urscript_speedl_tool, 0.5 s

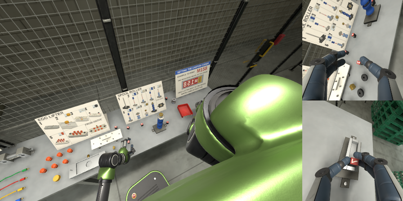R 530 911 616, 73 65 20, 55 -40 -73, 11, tips 0 -14 145, 12 10 145, -12 17 147. L -150 815 257, 13 58 81, 47 68 -56, 34, tips 0 26 145, 12 -25 146, -12 -25 146. Base. Head -34 52. Camera 965, 0 79 62, 100 0 0

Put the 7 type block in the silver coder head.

speedl(in_tool([0.017, 0.010, -0.018, 0.00, 0.00, 0.00]), a=5) # right
rq_move(198) # right
set_thumb([0.000, -0.026, 0.000]) # right
set_index([0.000, 0.023, 0.000]) # right
set_middle([0.000, 0.028, 0.001]) # right
speedl(in_tool([-0.071, -0.025, 0.098, -0.75, 0.56, 0.17]), a=5) # left
rq_move(186) # left
set_thumb([0.000, 0.000, 0.000]) # left
set_index([0.000, 0.000, 0.000]) # left
set_middle([0.000, 0.000, 0.000]) # left
set_base([0.000, 0.000, 0.000])
set_head([0.00, 0.00])
